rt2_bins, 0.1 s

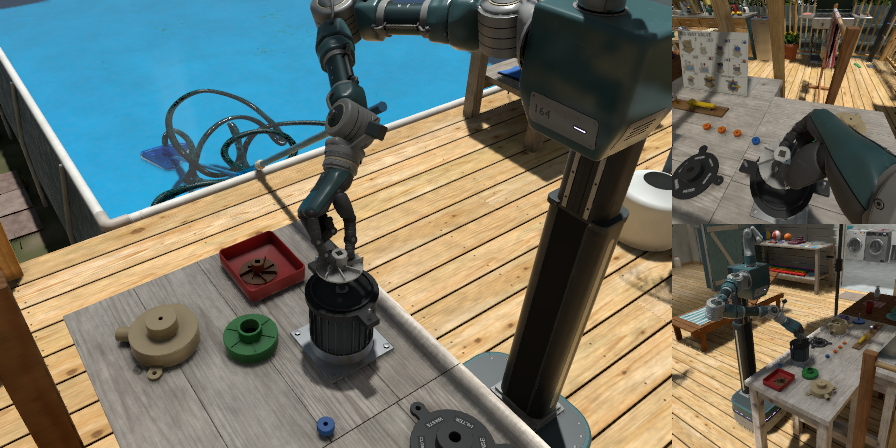R 488 -74 218, 3 60 -80, 100 -5 1, 9, tips 15 30 124, 15 64 125, 7 45 63, -10 43 56, -22 42 51. Base. Camera 907 528 856, -44 -65 -62, -82 57 0

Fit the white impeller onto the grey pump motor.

0 127 128 125 128 128 128 255 128 128 128 128 128 128 128 128 128 128 128 128 128 128 128 128 128 128
